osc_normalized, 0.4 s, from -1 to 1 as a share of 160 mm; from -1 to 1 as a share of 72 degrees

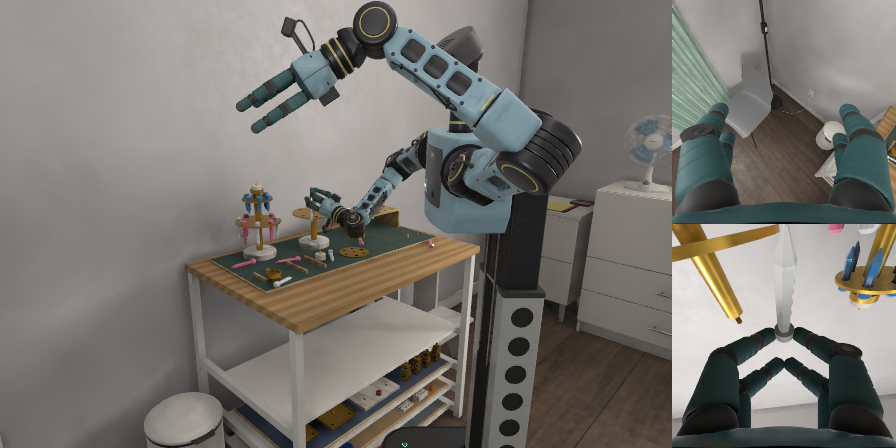R 453 -459 234, 67 -67 33, 67 73 14, 15, tips 18 -15 131, 19 16 131, -19 7 128, -19 -7 128. L 484 429 566, 84 0 -54, 0 -100 0, 112, tips 19 66 131, 19 -66 131, -19 -66 131, -19 66 131. Base. Camera 357 1202 606, 1 -96 -28, -100 -1 0

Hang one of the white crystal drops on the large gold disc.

[-0.081, -0.103, 0.019, -0.115, -0.049, 0.049, 1.00, 0.000, 0.000, 0.000, 0.000, 0.000, 0.000, 0.000, -0.008, -0.004, 0.000, 0.012, -0.005, -0.001, -0.003, 0.001, 0.000, 0.000, 0.000, -1.00, 0.000, 0.000, 0.000, 0.000, 0.000, 0.000, 0.000, 0.000, 0.000, 0.000, 0.000, 0.000, 0.000, 0.000, 0.000]
